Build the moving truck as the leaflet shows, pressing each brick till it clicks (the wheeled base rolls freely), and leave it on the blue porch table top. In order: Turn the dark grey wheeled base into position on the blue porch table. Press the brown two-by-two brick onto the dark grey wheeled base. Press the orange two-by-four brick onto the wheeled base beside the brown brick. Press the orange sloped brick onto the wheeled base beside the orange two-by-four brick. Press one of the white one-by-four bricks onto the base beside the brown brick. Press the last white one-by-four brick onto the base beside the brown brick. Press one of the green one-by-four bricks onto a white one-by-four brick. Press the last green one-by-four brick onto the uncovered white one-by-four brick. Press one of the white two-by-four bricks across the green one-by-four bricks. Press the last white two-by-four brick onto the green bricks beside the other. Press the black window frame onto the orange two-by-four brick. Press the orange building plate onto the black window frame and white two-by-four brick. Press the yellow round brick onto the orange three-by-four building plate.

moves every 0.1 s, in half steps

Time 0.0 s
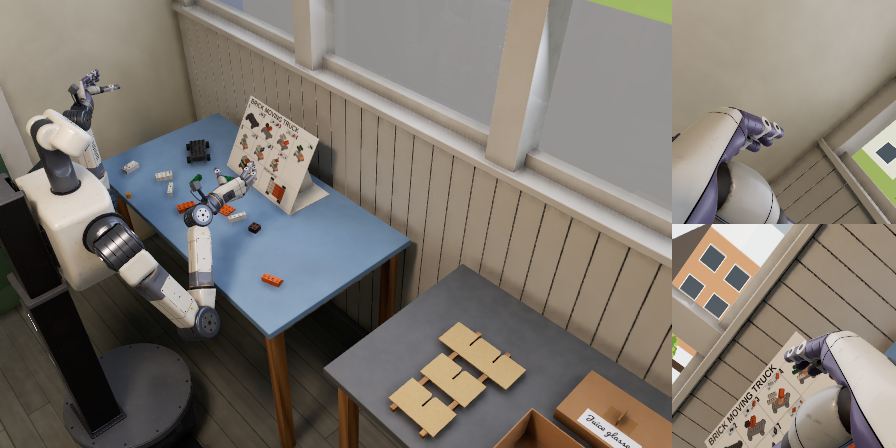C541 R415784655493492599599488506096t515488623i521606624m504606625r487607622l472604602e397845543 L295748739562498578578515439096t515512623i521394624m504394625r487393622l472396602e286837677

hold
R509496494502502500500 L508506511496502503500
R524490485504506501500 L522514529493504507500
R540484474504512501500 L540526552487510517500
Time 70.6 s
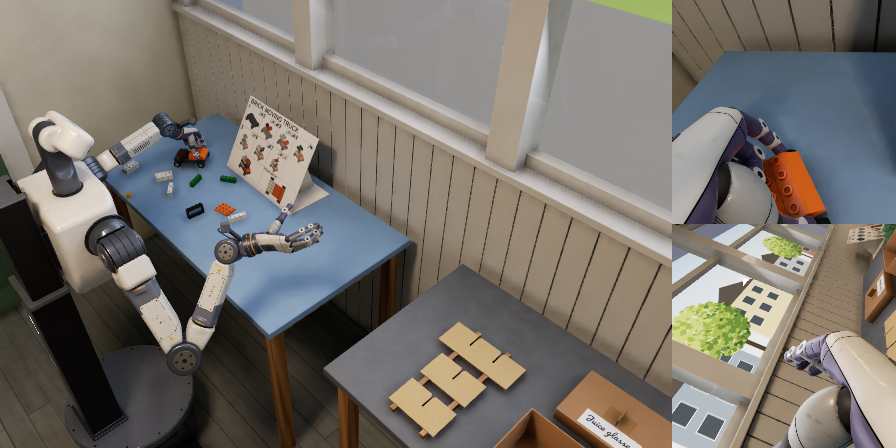C541 R476762565569464562567499425096t515488623i521606624m504606625r487607622l472604602e392844515 L359841766533594495488499401043t517493624i516416625m507455563r490457556l478458551e276816694

L497466494500504500500t499506500i499491500m500501507r500503503l501503503
L486464480501526496500t499503500i500495500m500502507r500502506l500501504
L472474460499550492500t499500500i499500500m500501507r500501504l500501503
L458488447496568489500t499499500l501501506
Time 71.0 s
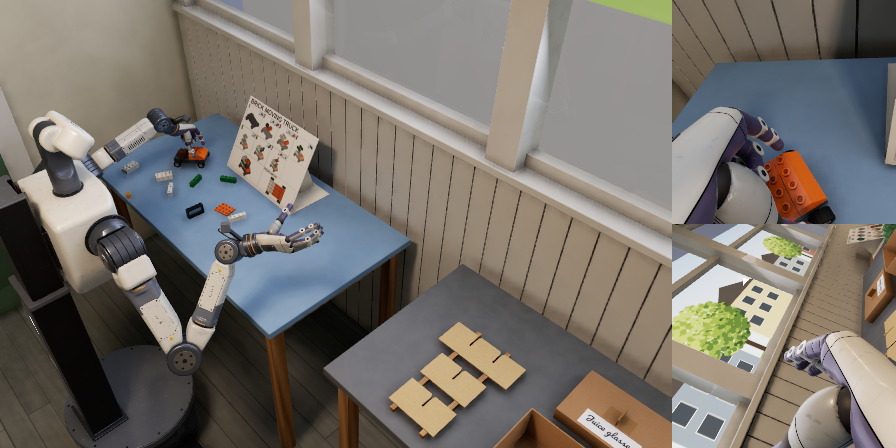C541 R476762565569464562567499425096t515488623i521606624m504606625r487607622l472604602e392844515 L357835762534594490473499404051t516498624i515408625m507457571r490460561l478460554e270814694

L454498437494578487500m500499503r500500502
L451508434492582487500r500500502
L453510433492582487500t500499500r500500502
L453514431490580490500r500500502
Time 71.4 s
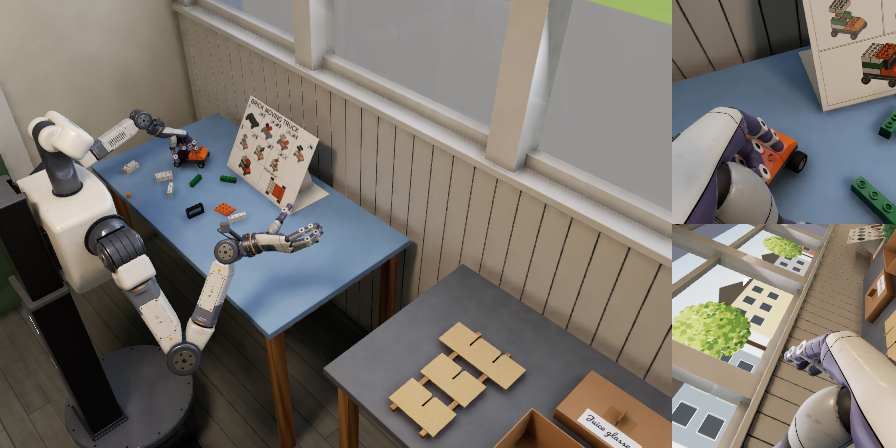C541 R476762565569464562567499425096t515488623i521606624m504606625r487607622l472604602e392844515 L348836749530590469429499430050t515498624i515409625m507456574r490460563l479461559e258812692

L455518431490580490500r500500502
L457522433488574492500m500500501r500500502
L462522440489566494500
L471520452491550498500
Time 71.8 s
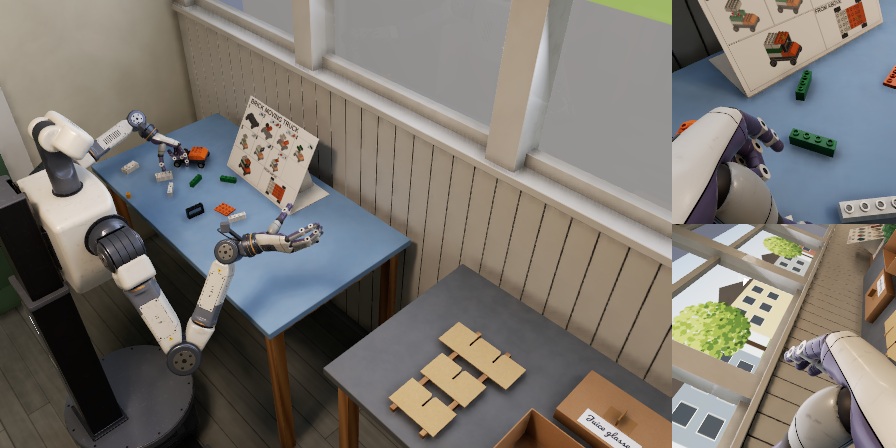C541 R476762565569464562567499425096t515488623i521606624m504606625r487607622l472604602e392844515 L339839735515586452404500471050t515497624i515409625m507456574r490460566l479461559e257813692

L480516467494534499500
L489510482
L495504493498506500500
hold
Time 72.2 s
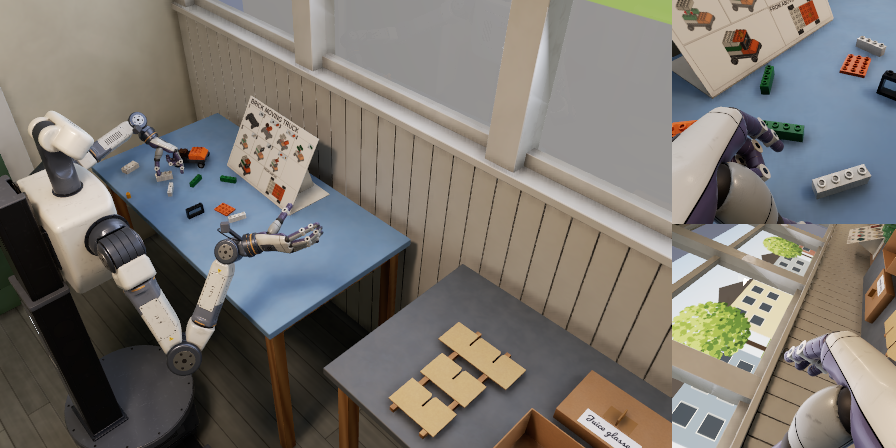C541 R476762565569464562567499425096t515488623i521606624m504606625r487607622l472604602e392844515 L336841731508585448401500486050t515497624i515409625m507456575r490460566l479461559e258813692

hold
hold
L504510489498502500500t500488500i500511500
L506520477
L508526466500504500500t500489500i500511500
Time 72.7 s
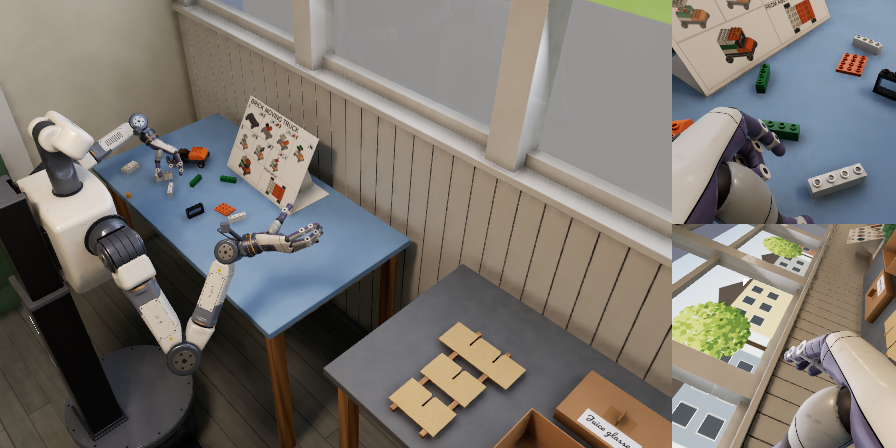C541 R476762565569464562567499425096t515488623i521606624m504606625r487607622l472604602e392844515 L336843729507585447401500487037t515489625i515417626m507456575r490460566l479461559e258814691

L506526464500504500500t500490500i500512500
L505526471t500491500i500512500
L503524481t500491500i500511500
L502518491t500492500
